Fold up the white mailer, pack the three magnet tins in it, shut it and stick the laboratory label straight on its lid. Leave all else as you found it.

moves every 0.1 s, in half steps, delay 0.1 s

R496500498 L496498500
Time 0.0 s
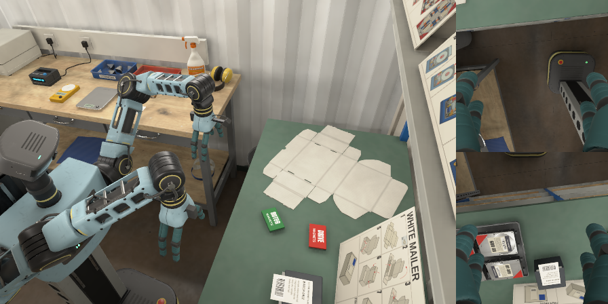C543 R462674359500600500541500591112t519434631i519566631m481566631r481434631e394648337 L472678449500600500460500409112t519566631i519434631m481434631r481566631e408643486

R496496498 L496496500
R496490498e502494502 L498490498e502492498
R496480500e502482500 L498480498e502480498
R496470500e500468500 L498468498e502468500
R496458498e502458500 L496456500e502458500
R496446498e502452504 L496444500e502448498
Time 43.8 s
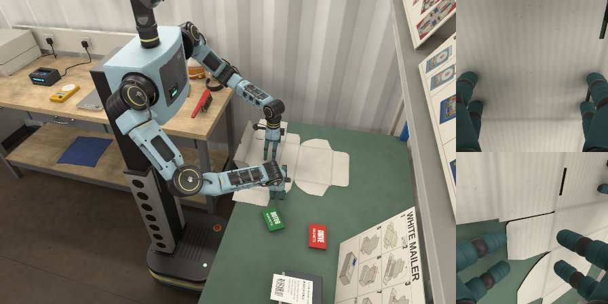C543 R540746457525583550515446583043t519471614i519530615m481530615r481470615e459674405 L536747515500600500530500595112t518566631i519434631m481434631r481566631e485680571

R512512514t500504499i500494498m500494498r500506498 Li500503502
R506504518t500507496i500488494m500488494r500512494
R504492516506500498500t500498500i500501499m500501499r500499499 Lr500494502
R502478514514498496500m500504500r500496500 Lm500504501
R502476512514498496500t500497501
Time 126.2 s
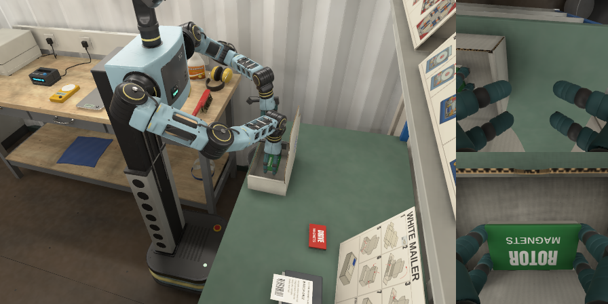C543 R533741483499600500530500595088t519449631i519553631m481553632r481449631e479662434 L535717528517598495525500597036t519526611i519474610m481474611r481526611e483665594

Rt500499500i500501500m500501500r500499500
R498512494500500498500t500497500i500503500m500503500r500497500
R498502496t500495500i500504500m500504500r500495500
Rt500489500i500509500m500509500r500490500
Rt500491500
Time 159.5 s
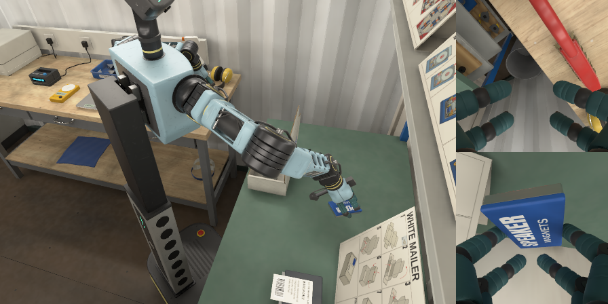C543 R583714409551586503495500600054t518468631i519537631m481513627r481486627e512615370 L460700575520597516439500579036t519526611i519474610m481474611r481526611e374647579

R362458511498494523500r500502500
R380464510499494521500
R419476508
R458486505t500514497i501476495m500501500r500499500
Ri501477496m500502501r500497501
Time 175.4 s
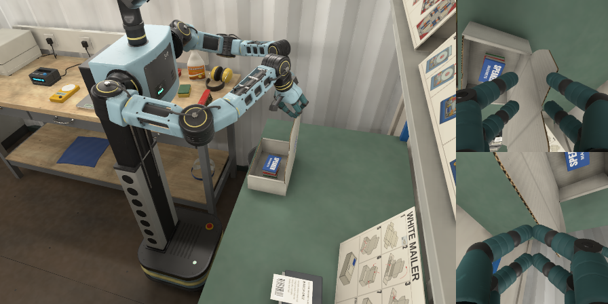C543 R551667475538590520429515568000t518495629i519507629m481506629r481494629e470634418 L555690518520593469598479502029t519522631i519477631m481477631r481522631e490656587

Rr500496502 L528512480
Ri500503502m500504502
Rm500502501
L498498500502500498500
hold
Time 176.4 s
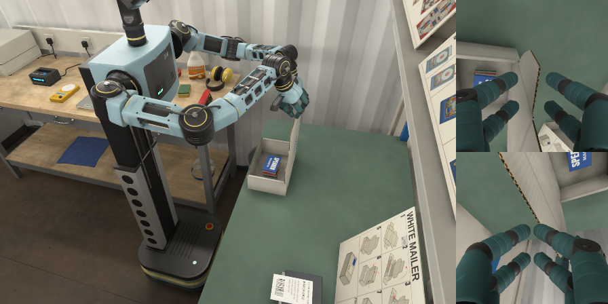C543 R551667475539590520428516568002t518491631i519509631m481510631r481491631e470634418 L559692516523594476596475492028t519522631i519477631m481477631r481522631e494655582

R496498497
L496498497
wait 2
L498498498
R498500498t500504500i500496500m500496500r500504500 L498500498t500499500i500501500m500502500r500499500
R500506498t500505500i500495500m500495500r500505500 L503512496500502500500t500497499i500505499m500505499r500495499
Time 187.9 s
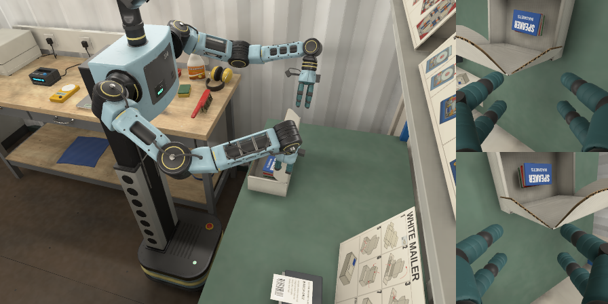C543 R540689438516582555538444574065t519459631i519540631m481540631r481460631e455651400 L565689515481582446512557581064t518541631i519460631m481460631r481540631e501653564

R509542521541506487500t500493500 L493542475459496513500
R506532515531504490500i500506500 L494532481471496510500i500494500m500494500
hold
R499506504
hold
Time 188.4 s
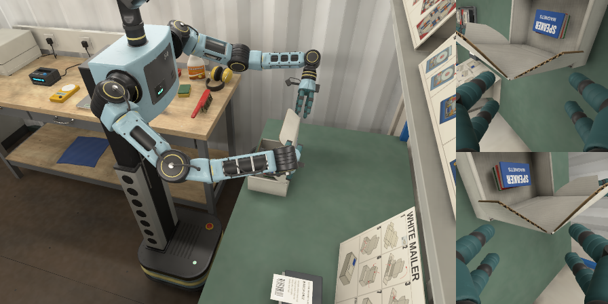C543 R542695441521569569536429560078t519453631i519547631m481547631r481453631e453658402 L564694511477569431506571570078t518547631i519453631m481453631r481547631e501655561

hold
hold
R508508515502500502500 L495508474500500504500
R520516532503498506500 L492516451501500506500
R524518549 L486518433501500506500
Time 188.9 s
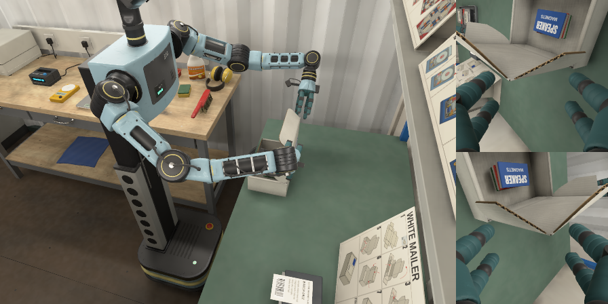C543 R543696443521569570536428560078t519453631i519547631m481547631r481453631e455657404 L564695508476569431505572570078t518547631i519453631m481453631r481547631e501655559

R523516558 L481516432
R517512558 L478510438
R509508555498502498500 L477506446500500498500
R491502541495502489500 L468502466497500488500
R474498531491502477500e461528464 L460498485495500474500
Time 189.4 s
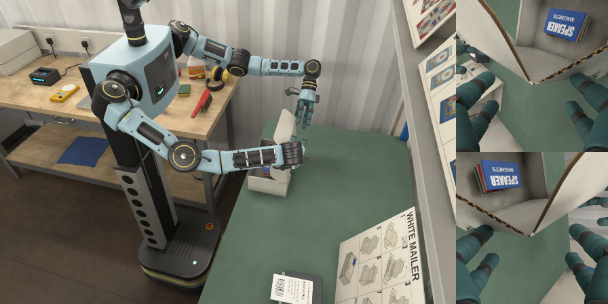C543 R547698453520569569537429560081t519450631i519547631m481548631r481453631e459657411 L561698497476569432505571570080t518549631i519453631m481453631r481547631e500658555

R459496523488500467500t500503500 L450498502492498467500
R448498523487500463500 L445498509491500463500
R446502521487500463500t500505501 L443502511489500461500t501496501
R448504521487500463500t500506501 L445504511489500461500t501495501
R450510518487500461500t500506501 L447510509489500461500t501494501
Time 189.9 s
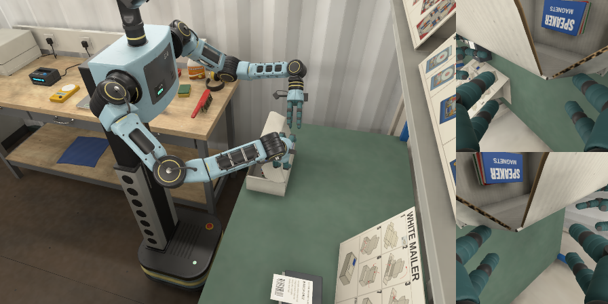C543 R538698457538570561519430569081t518450631i519547631m481548631r481453631e446664400 L552698498496570428525570567081t519550631i519453631m481453631r481547631e487672569

R450512520487500461500t501506501 L449514508489500461500
R450518520487500461500t501506501 L449518508489500461500t501494501
R452520522487498461500 L449520508489500461500
R454520518485500462500 L451520512489500461500t500497500
R454520516485500462500t500499500 L453520514491500461500t499501500
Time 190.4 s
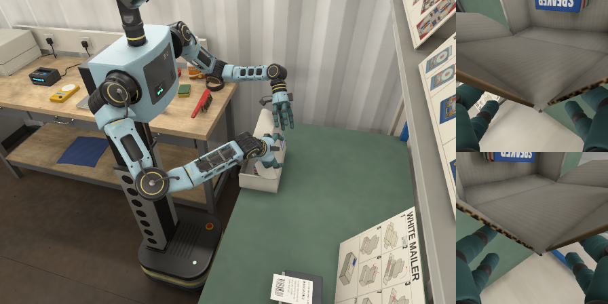C543 R530702460556563554501435576076t519456632i519548631m481548631r481453631e433668395 L543702500514563424543565562074t519544632i519453631m481453631r481547631e471680579

R453524512485500464500t500497500 L456524516491502461500t499503500
R453530510485498464500 L458528517491502461500
R454530506483498462500i500497501 L460530519491500461500
R458534505483500464500i500495501 L464536519493500461500i500505501
R468534504485500474500t500499499i500489502 L471534514498500470500i500511502
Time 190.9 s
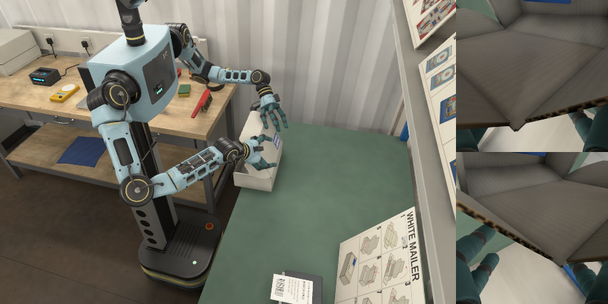C543 R523704462569553550487442580091t519453632i519561628m481548631r481453631e422672393 L536704503528553420557558558092t518547632i519438628m481453631r481547631e456682586

Ri500482504 Li500518504
R496522500491500491500i500485503 Lt500501499i500514502
Ri500484503 Li500513502
Ri500484503 Li500512502
Ri500484503 Li500512502
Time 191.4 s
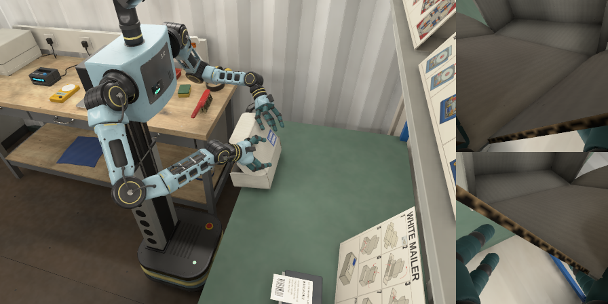C543 R520705463570552548485445582082t519453631i519551630m481548631r481453631e419673393 L534705504530553421559554560081t518548631i519451630m481453631r481547631e453683587

Ri500484503
Ri500484503 Li500512503
R508522497
R514522496495500495500i500485503 L510520497497502492500
R519522494496500499500 L516520496498502496500
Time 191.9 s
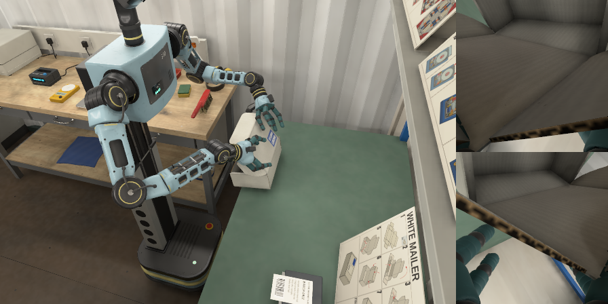C543 R520705463570552549485444582079t519453631i519547631m481548631r481453631e419673393 L534705504530554421559555560079t518548631i519452631m481453631r481547631e453683587

R525522491496500502500i500486502 L521520493500502502500i500511502
R529524490497500506500 L525522493501502506500i500511502
R531526488499500510500 L527522493503502508500
R529526488499500510500 L527522493503502508500
R525524491499500512500i500490502 L523522493503502508500i500508502
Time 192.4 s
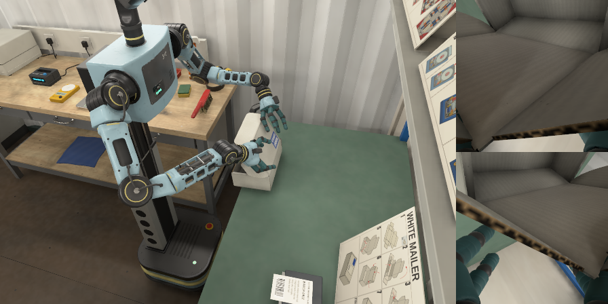C543 R525707461565557550490441580076t519453631i519544631m481548631r481453631e425671393 L539707503525558422554558561076t518548631i519456632m481453631r481547631e460683584

R523522491499500510500 L522520495503502510500
R521516491502500516500i500492502 L520514496506502513500i500506501
R521510491505500522500i500493501 L520508496507502521500i500505501
R525504489506500530500i500496501 L524500495509502527500i500503500
R527494487508500535500i500500499 L528494495510500533500i500500499
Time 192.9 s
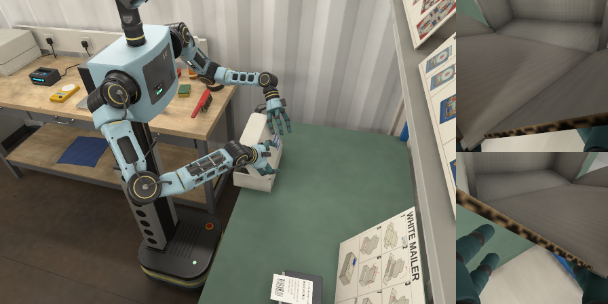C543 R530709459557564552499438578069t519453631i519538633m481548631r481453631e432669394 L543709501516564425546562563071t518548631i519460633m481453631r481547631e468681580

R526486481511500539500i500503499 L530486500511500537500i500498499
R521478475513500539500i500506499 L531478506513500541500i500496499
R512462454513500539500i500508499 L536462530513500539500i500495500
R504450435513500537500i500507499 L541450551513500537500i500495500
R499454440509498527500 L532456550509500527500i500496500
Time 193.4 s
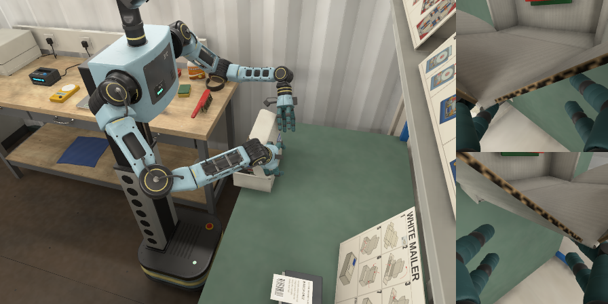C543 R534704451537573558518433572077t519453631i519546632m481548631r481453631e440664395 L551704506496572431528567569077t518548631i519455632m481453631r481547631e482674575

L518470534i500497499
L506486515
R495496495500500502500
hold
hold
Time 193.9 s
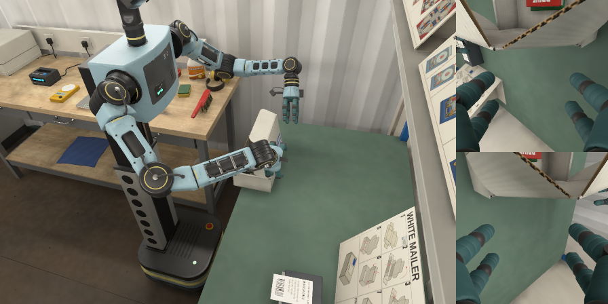C543 R533701448533573560520433571078t519453631i519547631m481548631r481453631e441662394 L553701509493573432525567570079t518548631i519452631m481453631r481547631e486671574

hold
hold
hold
R498502500 L498502500
hold
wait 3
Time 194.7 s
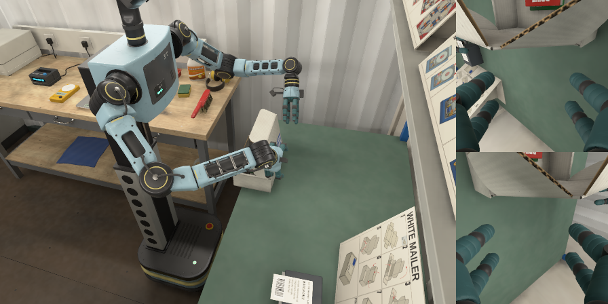C543 R533702448533573560520433571078t519453631i519547631m481548631r481453631e441662394 L553702509493573432525567570079t518548631i519452631m481453631r481547631e486671574

R479496460487500496500t500497501i500503500m500503500r500497500
R460494422475498493500t500494501i500506500m500505500r500494500
R442494392465498490500t500495500r500495500
R432496390461498491500t500495500i500506500m500506500r500494500
R422502407459500491500i500505500
R413506434459502493500t500494500i500506500m500506500r500494500
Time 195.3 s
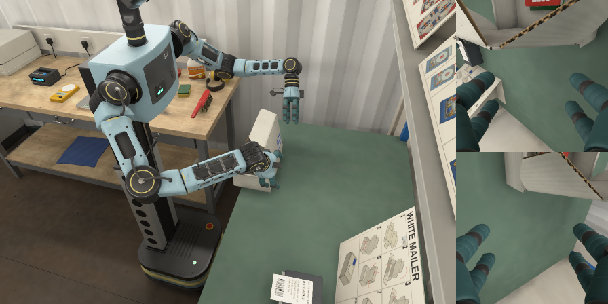C543 R525701432537581545517446582091t519446631i519553631m481553632r481447631e429657384 L553701509493573432525567570079t518548631i519452631m481453631r481547631e486671574

R400516472457504497500
R390522504458506501500t500495500i500506500m500506500r500494500
R383528533460508503500
R386530552462510505500t500496500i500505500m500505500r500496500
R402532571466512504500r500497500e503522512
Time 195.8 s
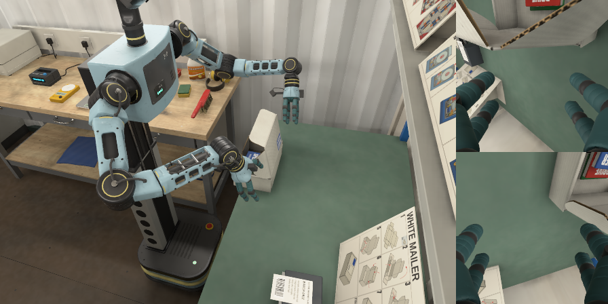C543 R505705429539590520520471594106t519439631i519561631m481561631r481439631e417654378 L553701509493573432525567570079t518548631i519452631m481453631r481547631e486671574

R426532584470512504500
R460530598474510503500
R489528610480508502500
R515526623484506504500
R532526631486504504500
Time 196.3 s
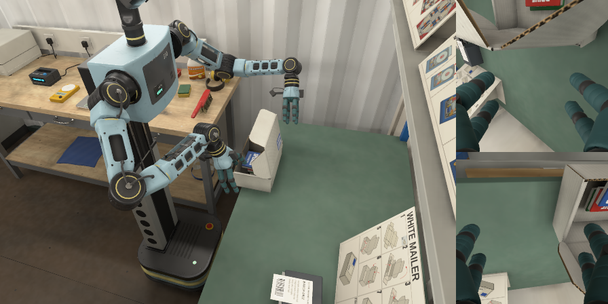C543 R495712448537593499527490596111t519437631i519564631m481563631r481437631e428664388 L553702509493573433525567570079t518548631i519452631m481453631r481547631e486671574

R541526634488504503500
R545524635490504501500
R545526632490504501500
R546530627492502501500
R548538613494502501500
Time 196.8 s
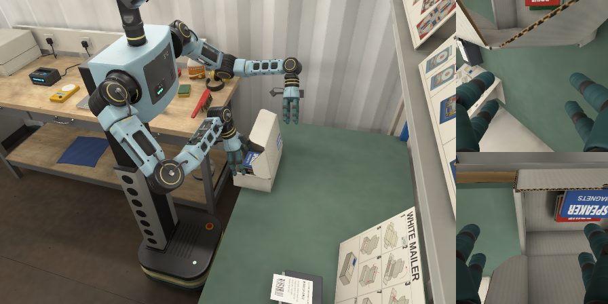C543 R504717471534593491530498595111t519437631i519564631m481563631r481437631e447673414 L553702509493573432525567570079t518548631i519452631m481453631r481547631e486671574

R551546599
R546554575
R537562554
R522574532
R510580513
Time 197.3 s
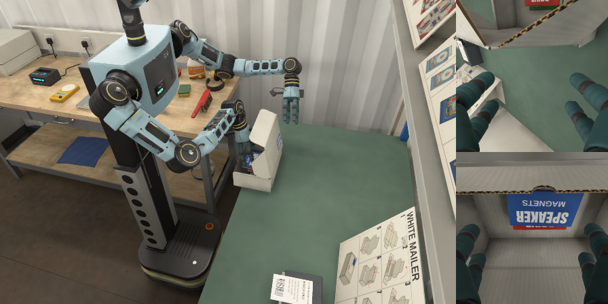C543 R514728488534593488531501595111t519437631i519564631m481563631r481437631e453674432 L553702509493573432525567570079t518548631i519452631m481453631r481547631e486671574

R500562502
hold
hold
Rt500506500i500495500m500495500r500506500
Rt500512500i500489500m500489500r500512500
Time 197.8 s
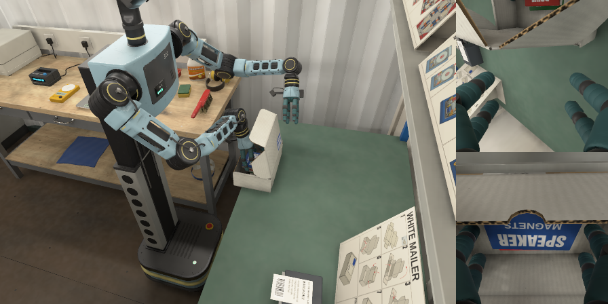C543 R514737490534593489531500595109t519438631i519563631m481563632r481438631e452675434 L553702509493573432525567570079t518548631i519452631m481453631r481547631e486671574

R498500498i500489500m500489500
R498500498i500490500m500490500r500509500
Rt500506501i500490502m500491502r500510502
Rt500517501i500472502m500475501r500526501
Rt500529500i500456498m500460497r500541496
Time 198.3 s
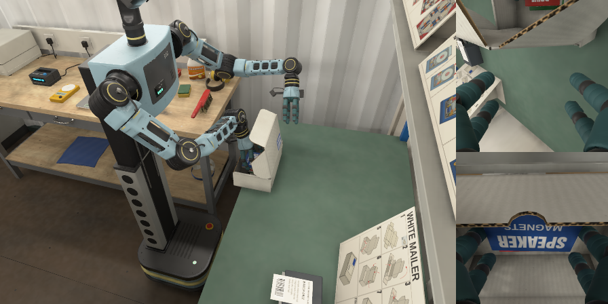C543 R514737490534593489531500595091t519447631i519554631m481549632r481452632e452675433 L553702509493573432525567570079t518548631i519452631m481453631r481547631e486671574

Rt500530499i500455496r500537494
R500500498t500535495i500451490m500478493r500528489
R505500495t500528497i500462495m500496496r500503497
R513498494t499521499i500471498m500512501r500485503
R521498493t499515500i500476500m500519503r500476506
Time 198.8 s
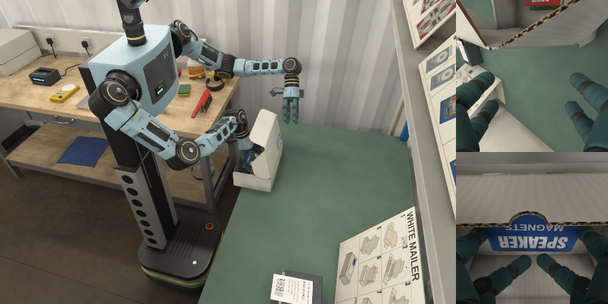C543 R515737489534593489531500595088t519450630i519555631m481514628r481490626e452675434 L553702509493573432525567570079t518548631i519452631m481453631r481547631e486671574

R523496491t500511501i500480501m500520504r500478505
R525496491t500509501i500482501m500516502r500483502
R523496489t500507500i500488501m500508500r500493500
R517496492t500503500i500496500m500497499r500504499
R507498495t499500500i500501500m500492499r500509499
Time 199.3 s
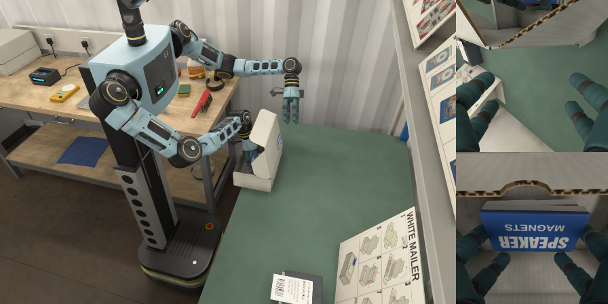C543 R520737488534593489531500595090t519449630i519556630m481535631r481465631e454673435 L553702509493573432525567570079t518548631i519452631m481453631r481547631e486671574

Rt500498500i500503500m500495499r500505499
Rt500496500i500505501m500500499r500499500
Rt500484500i500511500m500526500r500474500
Rt500488501i500508501m500533501r500466501
Rt500490500r500470500
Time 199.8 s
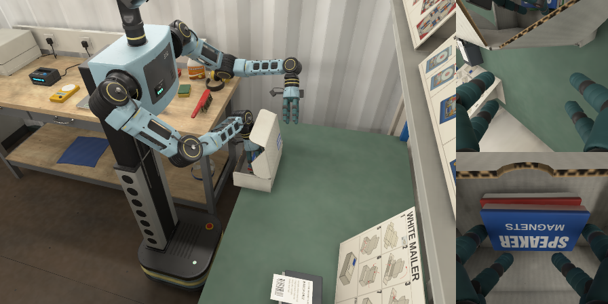C543 R521737487534593489531500595110t518439631i519564630m481540632r481460632e454673435 L553702509493573432525567570079t518548631i519452631m481453631r481547631e486671574

Rt500501500i500500501m500517499
Rt500502500i500498501
R496494500i500497500m500503499
R488470501i500497500
R478444505t500502500i500496500m500498500r500502500e508490483
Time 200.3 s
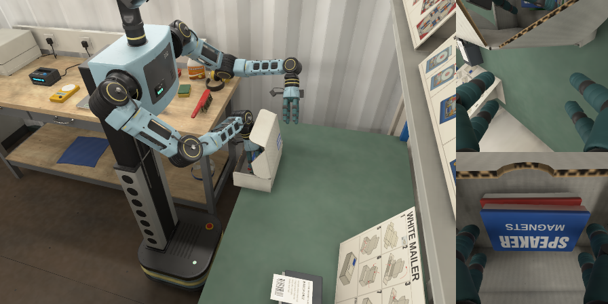C543 R521737488534593489531500595112t518436631i519565631m481563631r481437631e454673435 L553702509493573432525567570079t518548631i519452631m481453631r481547631e486671574

R461428511t500507502i500492503m500491503r500509502e507490477
R441424515t500505500i500496500m500495500r500504500
R420434522t500504499i500496499r500503499
R401450526t500502499i500494499m500499499r500501499
R387478530498500500500t500504500i500497499m500497499r500502499
